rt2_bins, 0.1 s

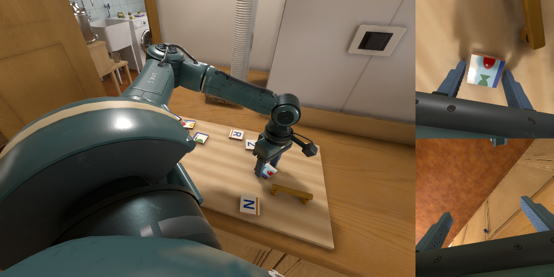R 291 -287 1223, 0 0 -100, 0 100 0, 110. L 412 297 932, 0 0 -100, -100 -9 0, 59. Base. Head 60 41. Camera 72 73 1371, 38 65 -66, 86 -50 0

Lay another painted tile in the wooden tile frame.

0 128 128 128 128 128 128 0 128 128 128 128 128 128 158 128 128 128 128 128
